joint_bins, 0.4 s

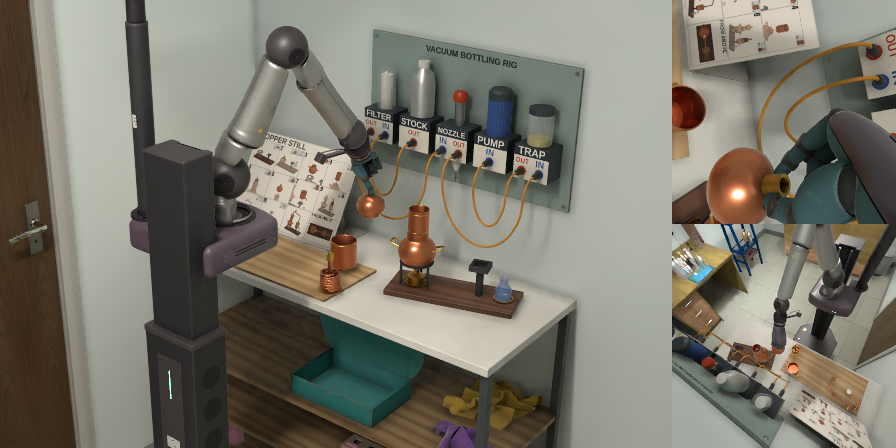R joints 50 25 33 119 -112 -14 40, 513 -98 296, 27 -28 -92, 71 70 0, 7, tips 15 31 124, 15 60 126, 6 45 62, -10 43 56, -22 42 51. Torso joints 845. Base. Camera -1631 -1690 1354, 72 57 -40, 63 -78 1

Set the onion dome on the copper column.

75 128 56 86 76 116 227 0 128 128 128 128 128 128 128 128 128 128 128 128 128 128 128 128 128 128 128
